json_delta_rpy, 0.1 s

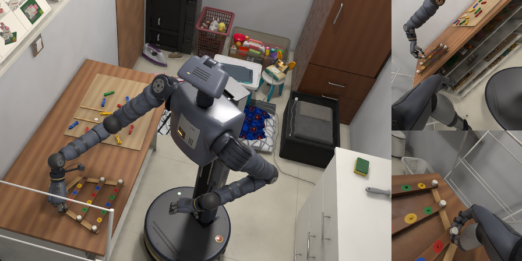R 625 -206 43, 1 0 -100, 53 85 1, 12, tips 15 34 124, 24 61 125, 6 61 125, -10 43 56, -22 42 51. L 199 137 35, 0 0 -100, -50 86 0, 96, tips 15 12 123, 21 -106 124, 4 -106 125, -13 -107 122, -28 -104 102. Base. Camera 870 747 1622, -49 -46 -74, -77 63 11

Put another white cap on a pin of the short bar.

{"right": {"position": {"x": -0.1, "y": 0.1, "z": -1.7}, "grip": 0.00}}
